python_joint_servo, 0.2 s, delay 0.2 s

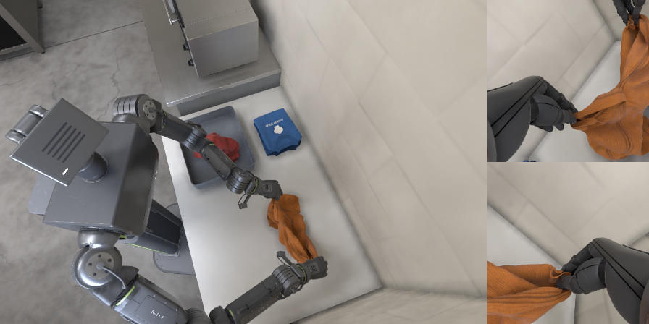R joints 51 33 -71 70 36 -25 31, 659 -152 164, 26 10 -96, 89 36 28, 0, tips 13 32 105, 18 44 106, 3 44 107, -11 39 103, -23 40 92. L joints 14 19 -42 110 -13 -72 48, 506 75 186, 24 0 -97, -97 0 -24, 0, tips 11 -38 105, 18 -44 106, 3 -42 106, -11 -38 102, -23 -40 92. Torso joints 899. Base. Camera 450 -215 1208, -7 39 -92, 100 6 -5
right.servo_j([0.893, 0.580, -1.247, 1.220, 0.622, -0.438, 0.543])
right.gripper.move(0.000)
right.move_thumb(0.013, 0.032, 0.105)
right.move_index(0.018, 0.044, 0.106)
right.move_middle(0.003, 0.044, 0.107)
right.move_ring(-0.011, 0.039, 0.103)
right.move_little(-0.023, 0.040, 0.092)
left.servo_j([0.251, 0.328, -0.735, 1.920, -0.224, -1.251, 0.844])
left.gripper.move(0.000)
left.move_thumb(0.011, -0.038, 0.105)
left.move_index(0.018, -0.044, 0.106)
left.move_middle(0.003, -0.042, 0.106)
left.move_ring(-0.011, -0.038, 0.102)
left.move_little(-0.023, -0.040, 0.092)
torso.move(0.899)
base.move(0.000, 0.000, 0.000)

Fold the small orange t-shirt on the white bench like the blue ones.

right.servo_j([0.910, 0.604, -1.214, 1.268, 0.612, -0.422, 0.546])
right.move_thumb(0.021, 0.081, 0.067)
right.move_index(0.015, 0.013, 0.087)
right.move_middle(0.005, 0.026, 0.095)
right.move_ring(-0.011, 0.039, 0.102)
right.move_little(-0.023, 0.041, 0.092)
left.servo_j([0.289, 0.349, -0.691, 2.000, -0.224, -1.290, 0.821])
left.move_thumb(0.022, -0.085, 0.067)
left.move_index(0.015, -0.014, 0.088)
left.move_middle(0.005, -0.027, 0.097)
left.move_ring(-0.011, -0.039, 0.102)
